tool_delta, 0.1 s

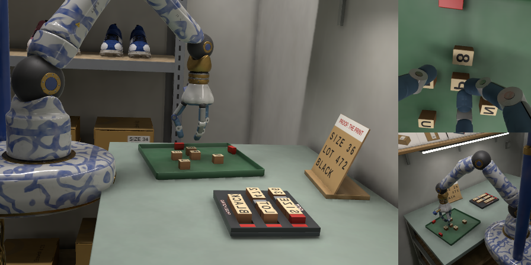R 6 300 1376, 0 100 -1, 99 0 -14, 24, tips 0 -43 147, 7 4 147, -7 4 147. Base. Camera 372, 1 21 98, 100 -5 0

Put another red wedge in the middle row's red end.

R549474505500501478499t500500500i500500500m501500500 B500500500
